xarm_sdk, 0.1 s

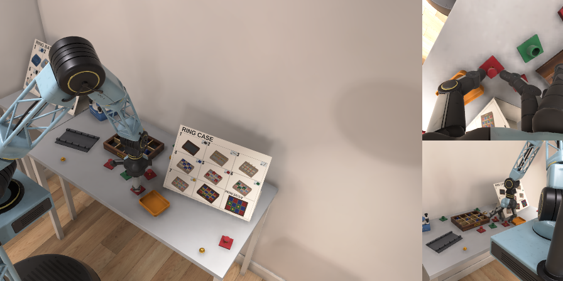R 510 -198 848, 5 3 -100, 76 65 6, 29, tips 0 -27 176, 30 124 157, 0 25 178, -30 125 157. Camera -209 -905 1987, 67 35 -65, 54 -83 11
arm.set_servo_cartesian([509.6, -197.6, 848.3, 176.6, 0.3, 130.4])
arm.set_gripper_position(161)
arm.move_thumb(0.0, -26.7, 176.1)
arm.move_index(30.3, 123.9, 157.3)
arm.move_middle(0.0, 25.4, 178.1)
arm.move_ring(-30.3, 124.7, 156.8)

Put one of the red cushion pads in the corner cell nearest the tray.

arm.set_servo_cartesian([509.2, -198.4, 841.9, 176.7, 0.4, 130.1])
arm.set_gripper_position(106)
arm.move_thumb(0.0, -20.7, 176.1)
arm.move_index(30.3, 123.5, 157.7)
arm.move_middle(0.0, 20.3, 178.1)
arm.move_ring(-30.3, 124.8, 156.7)
